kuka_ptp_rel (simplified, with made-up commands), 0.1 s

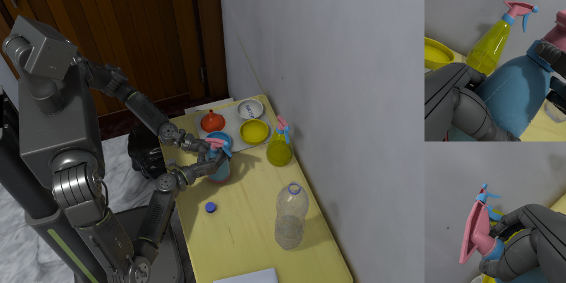R joints 5 29 -57 113 110 41 -2, 450 -4 866, 57 82 -1, 82 -57 3, 26, tips 12 19 104, 20 56 105, 4 58 105, -8 35 47, -18 35 43. L joints 19 37 -68 100 116 21 2, 452 -4 776, 23 -94 -26, -97 -24 -1, 71, tips 13 4 104, 18 -82 107, 4 -78 106, -10 -80 103, -23 -78 91. Torso joints 694. Base. Camera 316 -849 2083, 9 58 -81, 96 -26 -8

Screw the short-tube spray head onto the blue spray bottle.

R: PTP_REL {A1 -0.93, A2 -2.31, A3 0.16, A4 -0.63, A5 -1.44, A6 3.12, A7 -1.01}
R: GRIP(10.4)
L: PTP_REL {A1 -0.31, A2 -0.51, A3 -0.09, A4 0.25, A5 1.09, A6 2.08, A7 -1.25}
L: GRIP(56.1)
